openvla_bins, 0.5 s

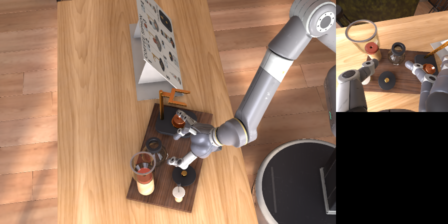R 26 123 1655, -70 24 68, 21 -83 52, 72, tips 0 -48 176, 30 124 157, 0 47 178, -30 124 157. Camera 1648, -1 -54 -84

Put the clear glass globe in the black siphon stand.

114 106 152 127 104 84 121 128 128 128 128 128 128 128 128 128 128 128 128
